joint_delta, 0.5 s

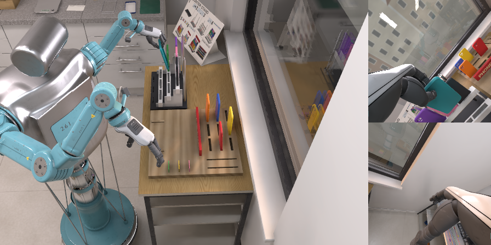R joints 96 6 -42 76 42 -115 44, 539 -73 607, 0 0 -100, 100 0 0, 96, tips 15 -12 123, 21 106 124, 4 106 125. L joints -36 20 101 127 68 -87 -19, 84 630 387, 15 26 -95, -83 -49 -26, 0, tips 17 -43 122, 21 -56 123, 4 -54 123. Torso joints 460. Base. Camera 989 -552 1466, -36 56 -75, 84 54 0

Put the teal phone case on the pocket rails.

R500500500501500500500500 L573411459333485622237500t501495498i500504499m500503499 B500500500
